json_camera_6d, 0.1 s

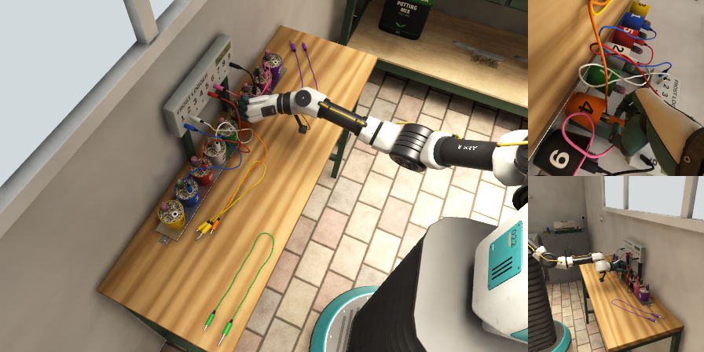R -73 -221 1248, -66 -44 61, -73 59 -36, 1, tips 16 35 106, 19 57 109, 6 46 62, -10 43 56, -22 42 50. Base. Camera 1064, -1 -51 -86
{"arm": {"position": [-0.073, -0.221, 1.248], "rotation": [0.205, 0.679, 0.705, -0.725, 0.589, -0.356], "gripper": 0.001, "thumb": [0.016, 0.035, 0.106], "index": [0.019, 0.057, 0.109], "middle": [0.006, 0.046, 0.062], "ring": [-0.010, 0.043, 0.056], "little": [-0.022, 0.042, 0.050]}, "base": [0.000, 0.000, 0.000]}

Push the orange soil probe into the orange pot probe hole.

{"arm": {"position": [-0.072, -0.217, 1.253], "rotation": [0.209, 0.680, 0.703, -0.725, 0.590, -0.355], "gripper": 0.000, "thumb": [0.022, 0.063, 0.086], "index": [0.025, 0.031, 0.087], "middle": [0.006, 0.046, 0.063], "ring": [-0.010, 0.043, 0.056], "little": [-0.022, 0.042, 0.051]}, "base": [0.000, 0.000, 0.000]}
